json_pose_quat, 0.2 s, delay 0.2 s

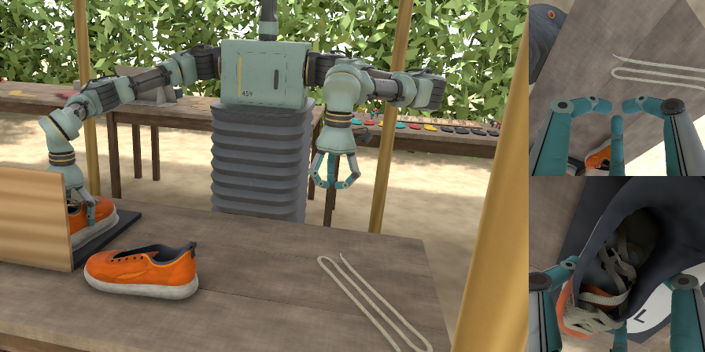R 590 -383 55, 0 -1 -100, 3 -100 1, 92, tips 0 -63 146, 40 27 147, -38 32 146. L 500 273 192, 0 -1 -100, 35 94 -1, 16, tips 0 16 133, 14 -8 133, -15 -8 133. Base. Camera 1478 313 535, -93 -19 -32, -22 97 5
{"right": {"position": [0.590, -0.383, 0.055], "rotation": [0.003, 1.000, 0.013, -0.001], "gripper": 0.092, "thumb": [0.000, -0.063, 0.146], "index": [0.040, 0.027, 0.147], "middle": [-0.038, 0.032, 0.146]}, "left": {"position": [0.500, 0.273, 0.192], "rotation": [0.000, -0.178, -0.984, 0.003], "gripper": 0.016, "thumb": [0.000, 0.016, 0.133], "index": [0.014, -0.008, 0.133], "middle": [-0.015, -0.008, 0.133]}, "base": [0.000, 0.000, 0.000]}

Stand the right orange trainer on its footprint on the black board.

{"right": {"position": [0.590, -0.382, 0.052], "rotation": [0.003, 1.000, 0.013, 0.000], "gripper": 0.077, "thumb": [0.000, -0.040, 0.146], "index": [0.031, 0.018, 0.146], "middle": [-0.020, 0.011, 0.141]}, "left": {"position": [0.500, 0.273, 0.193], "rotation": [0.000, -0.178, -0.984, 0.004], "index": [0.014, -0.008, 0.132], "middle": [-0.014, -0.008, 0.133]}}
